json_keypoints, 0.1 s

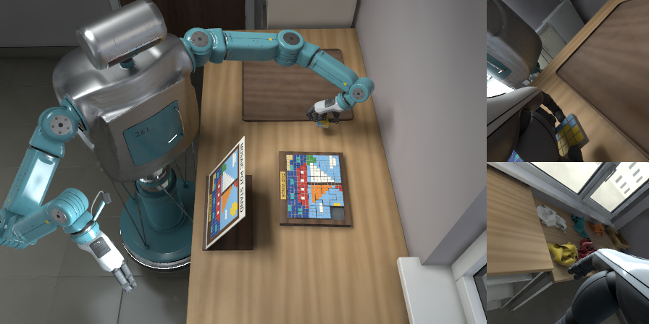R 474 -329 230, 0 0 -100, 100 0 0, 96, tips 15 -12 123, 21 106 124, 4 106 125. L 386 534 56, 0 1 -100, 73 68 0, 25, tips 16 -19 107, 17 -74 107, 7 -45 64. Base. Camera 1015 -354 1299, -45 36 -82, 65 76 -2
{"right": {"points": [474.1, -329.2, 350.2, 416.1, -329.4, 230.2, 532.1, -329.4, 230.2], "thumb": [15.0, -12.0, 123.1], "index": [21.2, 105.6, 124.3], "middle": [4.0, 106.3, 125.3]}, "left": {"points": [386.3, 533.1, 175.8, 402.6, 549.4, 55.9, 369.3, 518.6, 55.7], "thumb": [16.4, -19.0, 106.7], "index": [16.7, -74.2, 107.4], "middle": [6.6, -44.7, 63.5]}, "base": [0.0, 0.0, 0.000]}

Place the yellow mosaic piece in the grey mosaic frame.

{"right": {"points": [473.9, -329.6, 350.1, 415.9, -329.7, 230.1, 531.9, -329.7, 230.1]}, "left": {"points": [432.2, 486.6, 174.8, 440.2, 500.0, 54.9, 424.9, 474.0, 54.7], "thumb": [17.1, -29.3, 104.4], "index": [18.3, -64.4, 104.5], "middle": [6.7, -44.7, 63.4]}, "base": [-0.1, 0.0, 0.000]}
